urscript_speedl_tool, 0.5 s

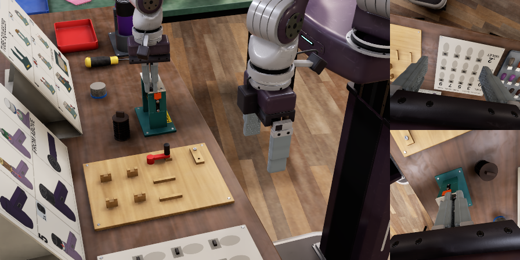R -109 642 1110, 0 100 -1, -99 0 -14, 8. L 112 517 696, 0 100 1, 29 0 -96, 94. Base. Camera 767, 0 57 82, 100 0 0

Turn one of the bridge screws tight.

speedl(in_tool([0.000, 0.001, 0.000, 0.00, -0.01, 2.01]), a=5) # right
rq_move(255) # right
speedl(in_tool([0.000, 0.000, 0.000, 0.00, 0.00, 0.00]), a=5) # left
rq_move(0) # left
set_base([0.000, 0.000, 0.000])
